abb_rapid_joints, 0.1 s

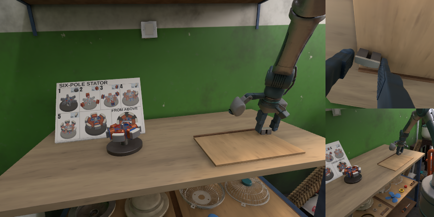R joints 27 34 102 15 26 -32, 605 -263 34, 34 -5 -94, 14 99 0, 50. Torso joints 47. Base. Camera -37 245 344, 96 -12 -27, -14 -99 -5
MoveAbsJ [27.2,33.6,102.0,15.2,25.7,-31.8], vmax, fine, tool0;
g_MoveTo 50.2;
Set_torso [46.9];
Set_base [0.0,0.0,0.0];

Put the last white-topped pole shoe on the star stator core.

MoveAbsJ [27.1,34.0,101.9,15.4,25.3,-32.0], vmax, fine, tool0;
